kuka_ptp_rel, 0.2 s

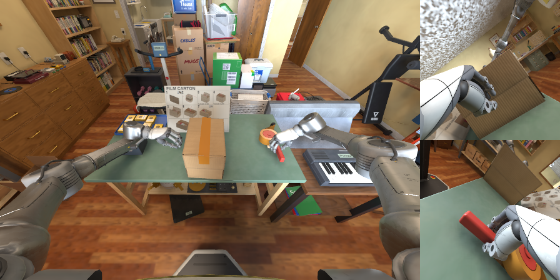R joints 56 53 -83 37 -35 72 60, 671 -395 829, 6 3 -100, -6 100 3, 16, tips 15 30 134, 26 63 136, 7 62 135, -11 61 129. L joints 43 46 -57 59 -27 72 71, 631 170 915, -4 -64 -76, 3 76 -64, 11, tips 16 -37 134, 25 -64 136, 7 -64 135, -11 -65 131. Torso joints 767. Base. Head 0 46. Camera 138 -1 1467, 69 0 -72, 0 -100 0

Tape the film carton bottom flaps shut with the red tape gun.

R: PTP_REL {A1 -0.19, A2 -0.21, A3 0.13, A4 -0.61, A5 0.22, A6 0.25, A7 -0.89}
R: GRIP(3.5)
R: SET_thumb({thumb_x 3.0, thumb_y -32.2, thumb_z 13.1})
R: SET_index({index_x 2.8, index_y 14.5, index_z 6.0})
R: SET_middle({middle_x 1.1, middle_y 8.7, middle_z 4.2})
R: SET_ring({ring_x -0.1, ring_y 7.2, ring_z 3.6})
L: GRIP(10.9)
